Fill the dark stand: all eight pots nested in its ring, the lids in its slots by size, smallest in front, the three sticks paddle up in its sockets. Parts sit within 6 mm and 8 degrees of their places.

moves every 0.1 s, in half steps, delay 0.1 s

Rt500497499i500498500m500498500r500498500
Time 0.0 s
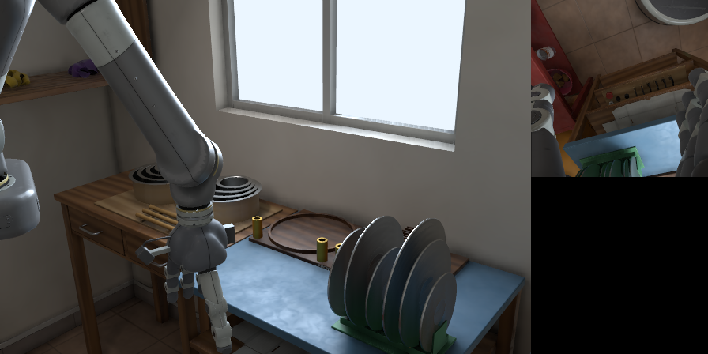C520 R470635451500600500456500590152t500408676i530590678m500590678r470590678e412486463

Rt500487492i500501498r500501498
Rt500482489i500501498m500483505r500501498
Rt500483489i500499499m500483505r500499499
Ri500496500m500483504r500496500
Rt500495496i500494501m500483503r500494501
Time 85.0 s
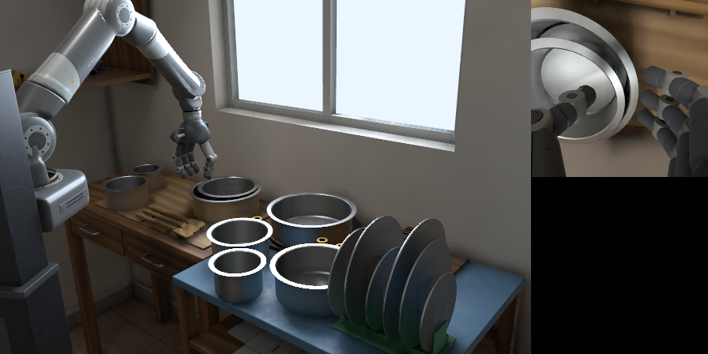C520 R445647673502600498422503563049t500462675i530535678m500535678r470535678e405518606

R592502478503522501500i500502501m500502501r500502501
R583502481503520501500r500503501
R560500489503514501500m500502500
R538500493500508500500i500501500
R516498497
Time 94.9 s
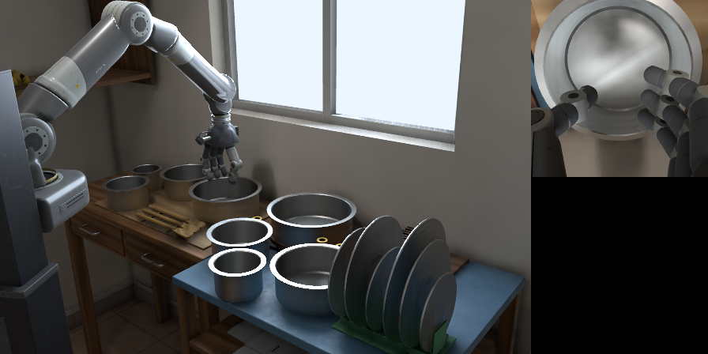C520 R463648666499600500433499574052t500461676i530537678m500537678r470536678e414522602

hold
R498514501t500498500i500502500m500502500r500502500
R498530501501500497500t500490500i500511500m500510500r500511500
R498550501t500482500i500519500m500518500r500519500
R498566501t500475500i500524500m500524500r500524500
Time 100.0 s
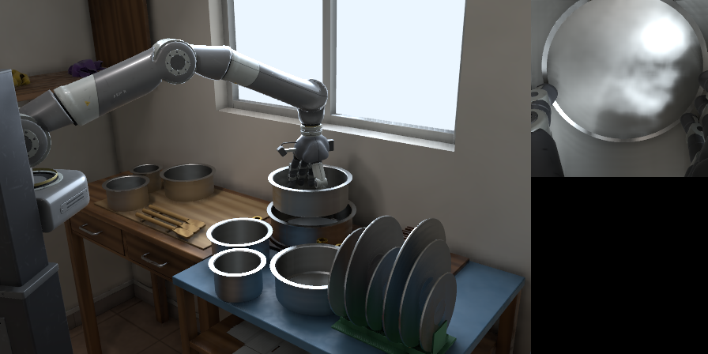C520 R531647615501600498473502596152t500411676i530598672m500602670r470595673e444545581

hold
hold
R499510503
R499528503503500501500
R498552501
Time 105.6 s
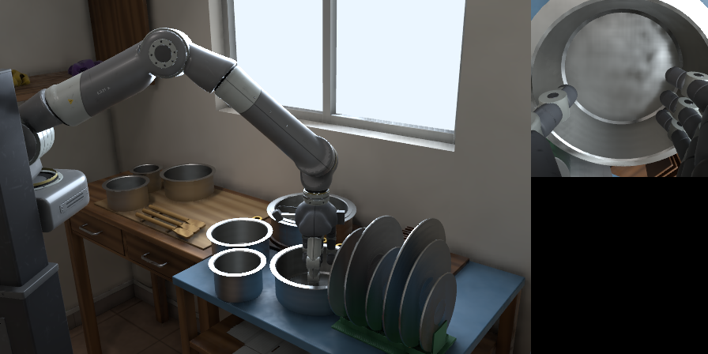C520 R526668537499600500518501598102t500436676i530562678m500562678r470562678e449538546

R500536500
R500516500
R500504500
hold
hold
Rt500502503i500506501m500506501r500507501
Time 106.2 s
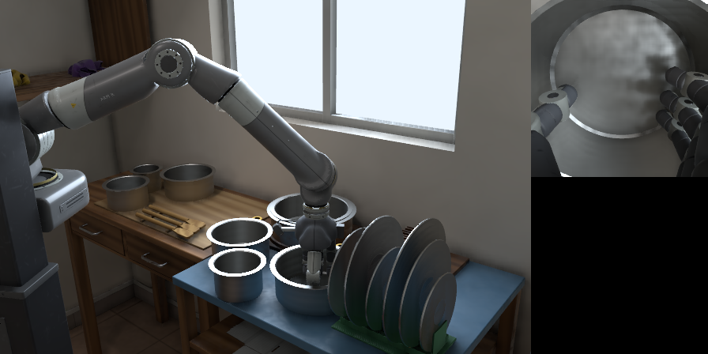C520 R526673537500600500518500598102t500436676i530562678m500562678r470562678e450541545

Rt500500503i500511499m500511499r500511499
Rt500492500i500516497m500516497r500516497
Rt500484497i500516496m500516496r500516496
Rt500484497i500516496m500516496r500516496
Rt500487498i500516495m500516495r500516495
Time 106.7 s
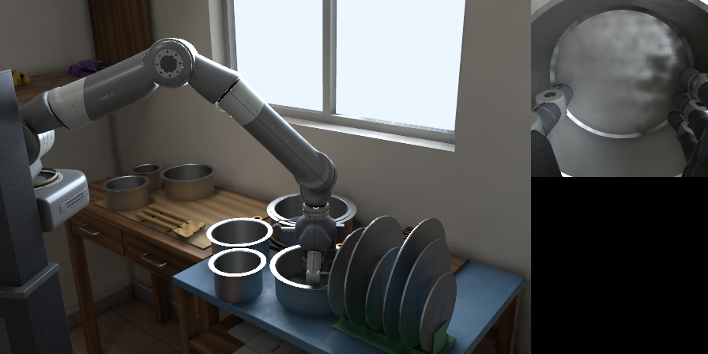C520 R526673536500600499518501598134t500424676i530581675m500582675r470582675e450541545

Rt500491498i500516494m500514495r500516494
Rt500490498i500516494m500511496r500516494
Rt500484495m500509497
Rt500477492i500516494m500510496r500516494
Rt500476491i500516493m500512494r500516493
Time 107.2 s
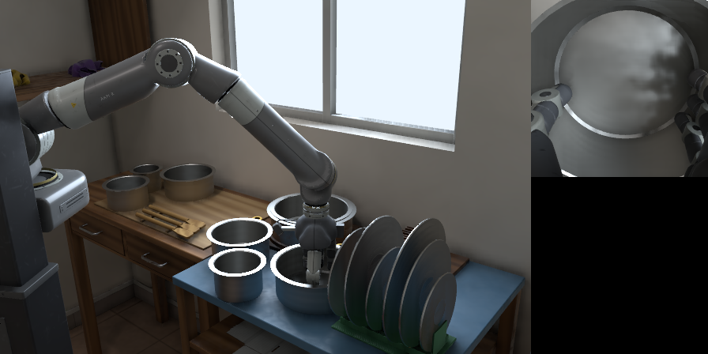C520 R526673537500600498518502598141t500429677i530587675m500594672r470587675e450541546

Rt500476491m500514493
R499498498
R499488498
R499470498t500477495i500516493m500509497r500516493
R500438500t500470492m500511495
R501412504m500514493
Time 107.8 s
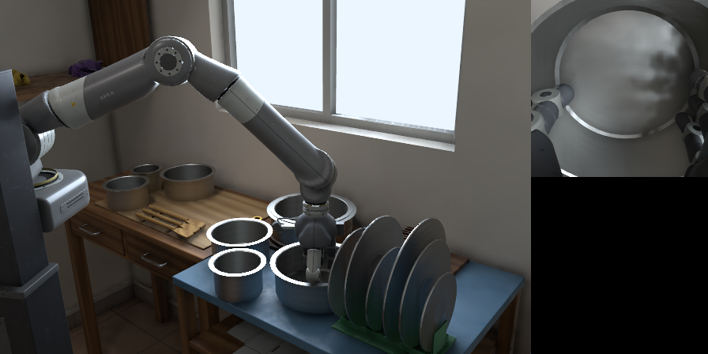C520 R526669536500600499518501598141t500431677i530588674m500595672r470589675e448536546

R501398515t500470491i500516493m500515492
R502400529500498500500i500516493
R503414556500492500500
R505434579500486500500
R505462598500482500500
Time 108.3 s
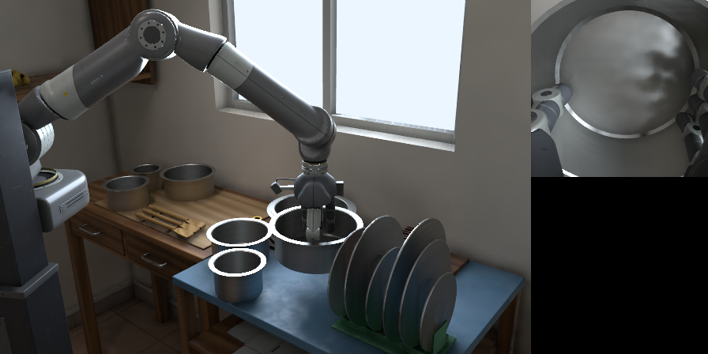C520 R526645545501600500514500599143t500429679i530588675m500595672r470589675e441524551

R505482604498482501500
R505494609499482503500
R506498608500482500500
R506498606500482500500
R503498605500484500500
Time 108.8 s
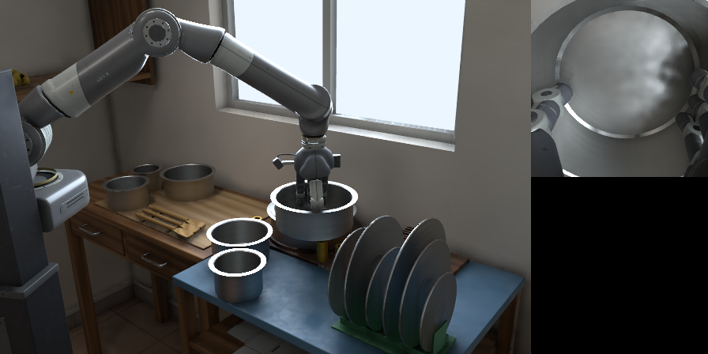C520 R528641574500600498496502600143t500429679i530588675m500595672r470589675e441528564

R506496606502484499500
R504498607500482500500
R504496602499482498500
R504498596499484498500
R503500575502488499500
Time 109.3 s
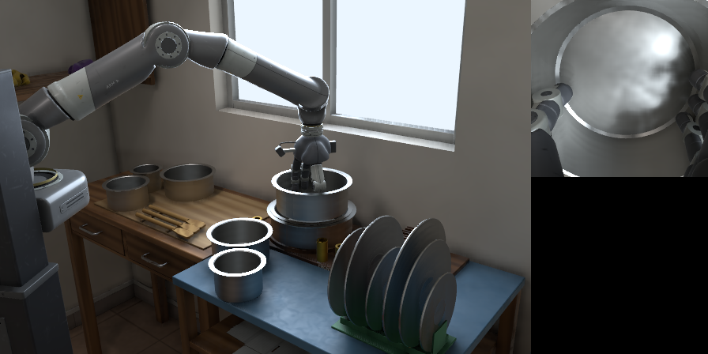C520 R529641605501600497479503598143t500429679i530588675m500595672r470589675e442537577

R502506554502490499500
R503512533
R501516521500498500500
R501510508
hold
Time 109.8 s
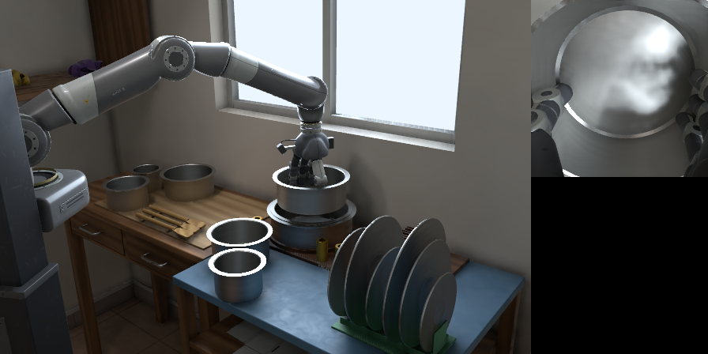C520 R530645614501600497474503597143t500429679i530588675m500595672r470589675e443543581

R499496498502500499500
hold
R498500501
R500510500
R499526498
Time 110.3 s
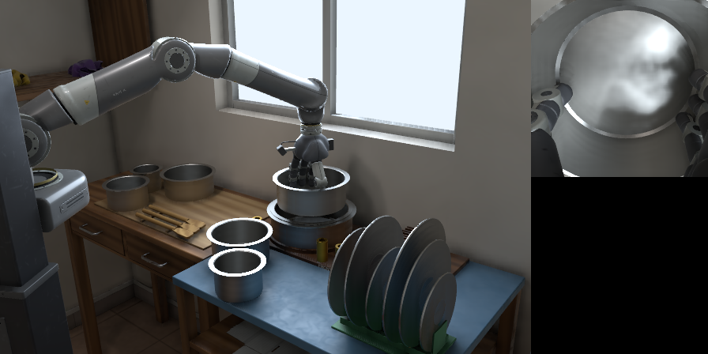C520 R530646614501600498474502597143t500429679i530588675m500595672r470589675e443544581

R499550498
R497568499
R499572498
R500562500
R500544500
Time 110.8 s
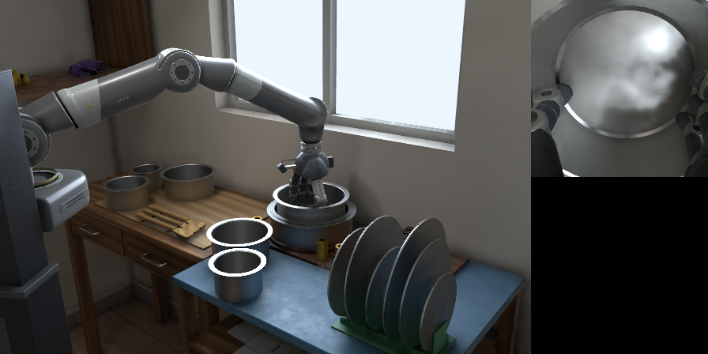C520 R530662614500600498474502597143t500429679i530588675m500595672r470589675e446553582

R500524500
R497508499
hold
R500496500
hold
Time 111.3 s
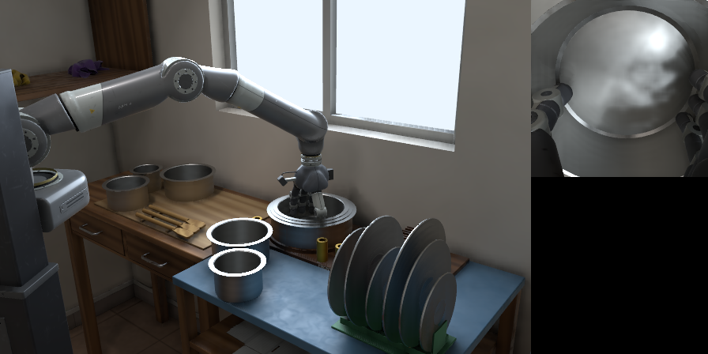C520 R530667614501600498474502597143t500429679i530588675m500595672r470589675e447555582

Rt500490497i500487503m500482506r500487503
Rt500500497i500479503m500474506r500479503
Rm500475506r500481503
Ri500485501m500482502r500485501
R500504500i500493501m500493501r500494501
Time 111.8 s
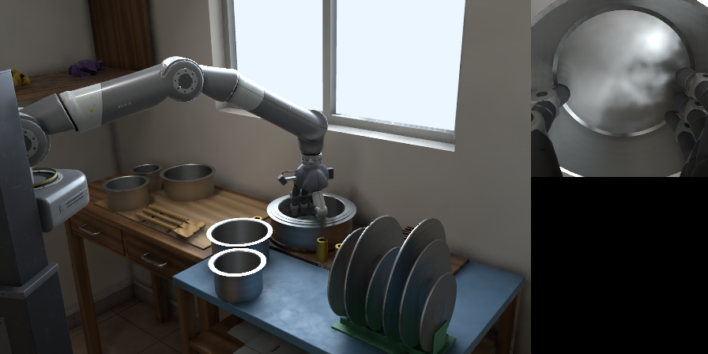C520 R530667614501600498474502597120t500428676i530569678m500571678r470569678e447555582

Rt500502499i500495500m500495500r500495500
Rt500505500i500497500m500495500r500497500
Rt500503500i500499500m500499500r500499500
Rt500506501i500495500m500495500r500495500
Rt500517501i500490500m500489500r500489500
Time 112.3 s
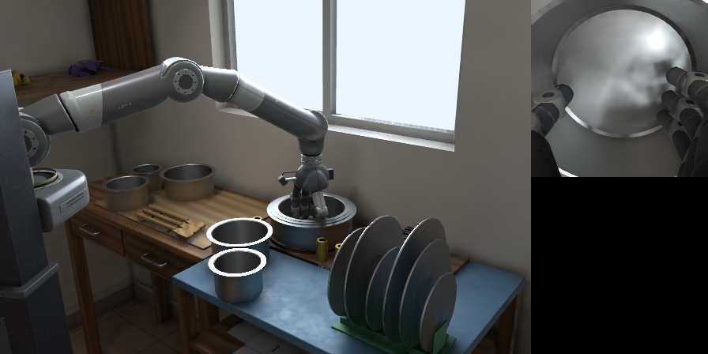C520 R530667614501600498474502597109t500431676i530563678m500564678r470563678e447555582

Rt500503500i500498500m500498500r500498500
R498492501t500509499i500495500m500496500r500496500
R498480501t500501499i500493500m500494500r500494500
R500456500t500508499i500488500m500488500r500488500
R500428500t500509500i500488500m500488500r500488500
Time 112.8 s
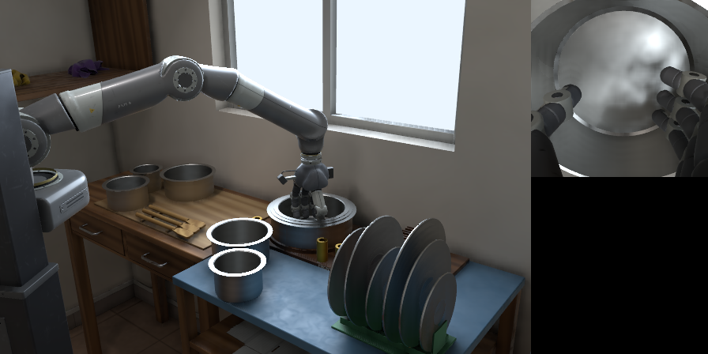C520 R530664614501600498474502597089t500441676i530552678m500554678r470553678e446552581

R497412503t500510500i500488500m500488500r500488500
R490410508t500511500i500495500m500489500r500490500
R477430519500496500500t500511500i500495500m500495500r500495500
R465460532500492500500t500506500i500499500m500499500r500499500
R449486548499488503500t500510498i500492499m500494499r500494499
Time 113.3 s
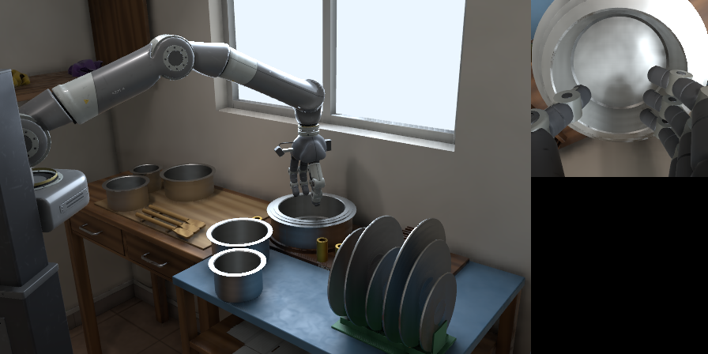C520 R526644617502600499472502596060t500456676i530540678m500539678r470539678e440538582

R435496561499484503500t500503500i500497500m500498500r500498500
R425500571500484500500t500507499i500497500m500496500r500496500
R422498572500484500500t500500501i500501500m500501500r500501500
R422500572501482502500i500501500r500501500e461474535
R422500574501482502500m500501500
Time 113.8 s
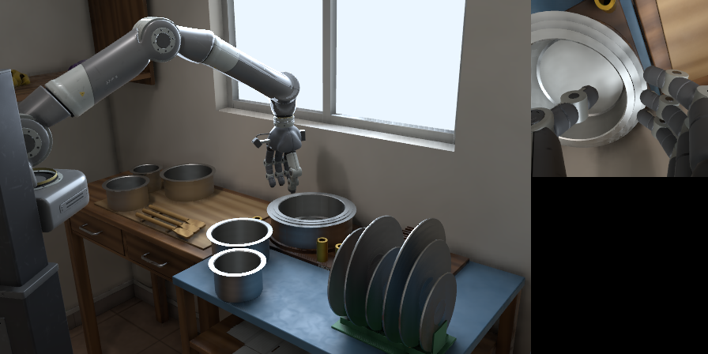C520 R508643635501600499458502591051t500462676i530536678m500536678r470536678e431529590

R422500574500482500500
R422498574500484500500
R422500572501484502500
R422500572501482502500
R422500572500482500500
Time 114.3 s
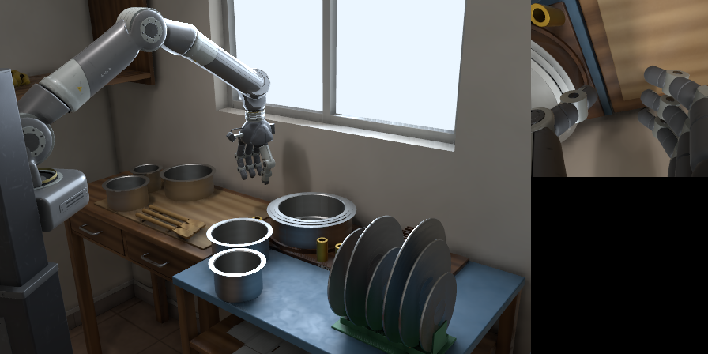C520 R486643655501600499444501583053t500460676i530537678m500537678r470537678e421525598

R422500572500484500500
R422500572501484502500
R424500572501482502500
R424500572500482500500
R422500572500484500500
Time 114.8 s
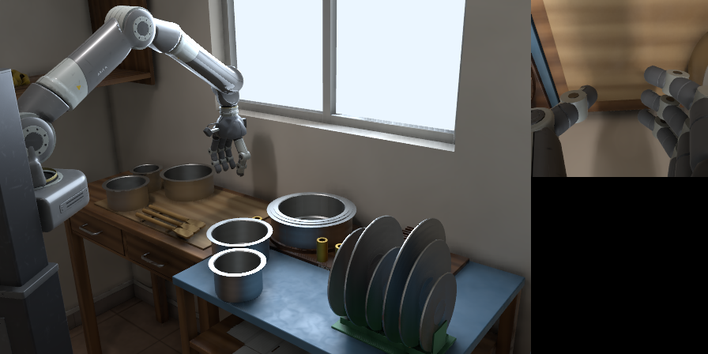C520 R465643675500600499431501572053t500460676i530537678m500537678r470537678e412526607

R422500574503484501500
R422500574503482501500
R422500572500482500500
R422500572500482500500
R427500568502482499500
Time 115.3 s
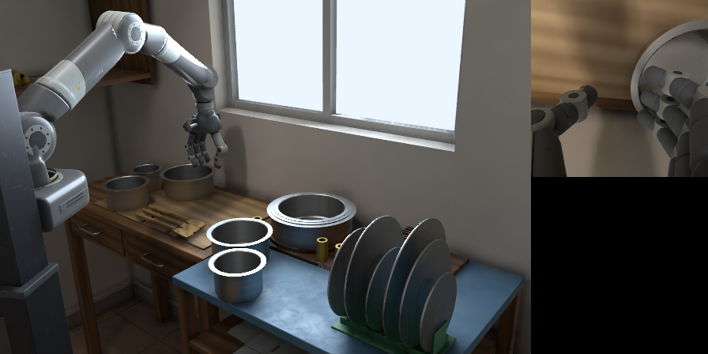C520 R443643695500600500420501560053t500460676i530537678m500537678r470537678e403531617

R435500561503482501500
R443504554501486502500
R454510544500490500500
R466518531
R481522517
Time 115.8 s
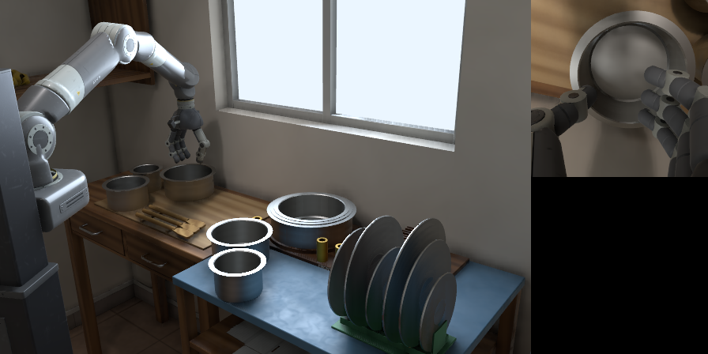C520 R427645710500600500413500549053t500460676i530537678m500537678r470537678e397538624

R494520508
R499510503
hold
hold
hold
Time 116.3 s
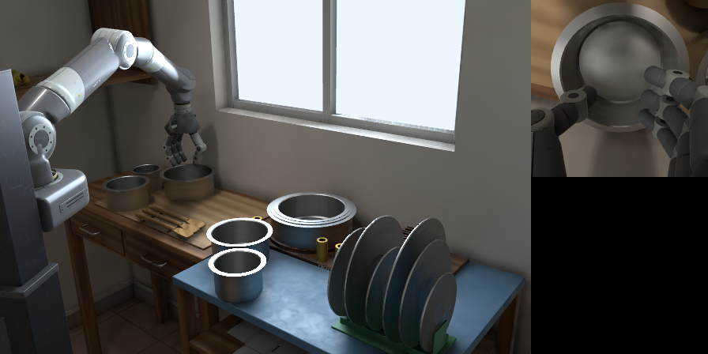C520 R425648712500600500413500549053t500460676i530537678m500537678r470537678e397540625

R500514500
R500530500500498500500
R502552499
R502568499
R499576498
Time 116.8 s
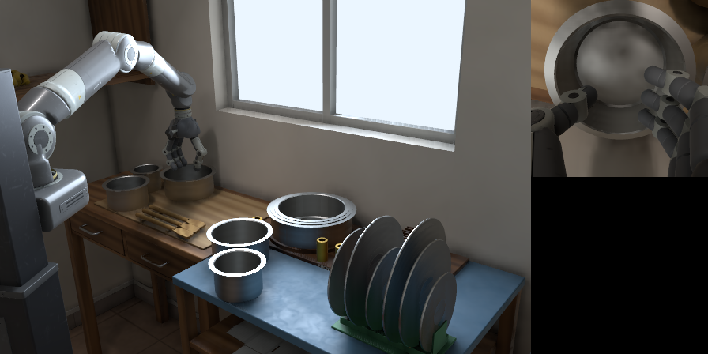C520 R426656711500600500412500548053t500460676i530537678m500537678r470537678e398546627

R500570500
R500554500
R500536500
R500518500
hold
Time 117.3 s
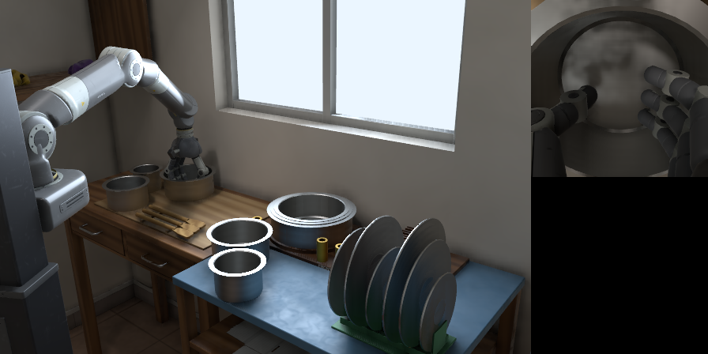C520 R426671711500600500412500548053t500460676i530537678m500537678r470537678e399554630

hold
hold
Rt500476500i500516501m500516501r500516501
Rt500482501
Rt500485501i500516501m500516501r500516501
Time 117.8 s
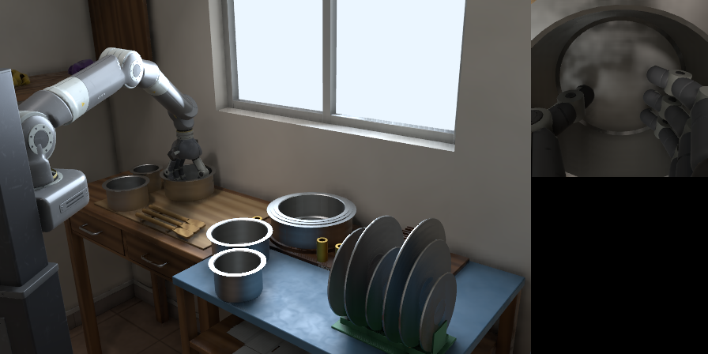C520 R426671711500600500412500548078t500447677i530548679m500548679r470548679e399554630

Rt500485500i500516500m500516500r500516500
Rt500487500i500516499m500516499r500516499
Rt500488499i500516498m500516498r500516498
Rt500486498i500516497m500513498r500516497
Rt500482496i500516497m500510499r500516497
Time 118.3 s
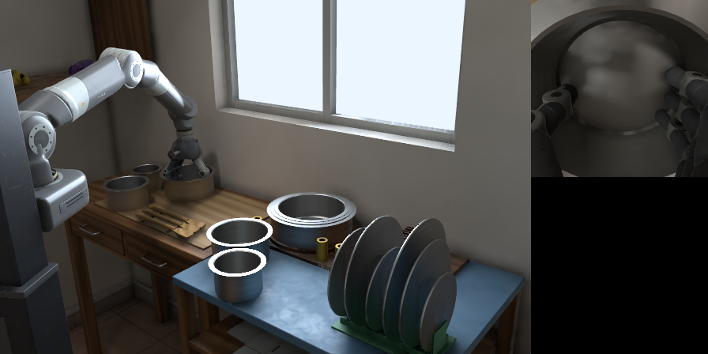C520 R426671711500600500412500548112t500435678i530563679m500571678r470562679e398554630

Rt500477494i500516497m500508499r500516497
Rt500475493i500516497m500510498r500516497
Rm500513497
Rt500475493m500516496
R500496500
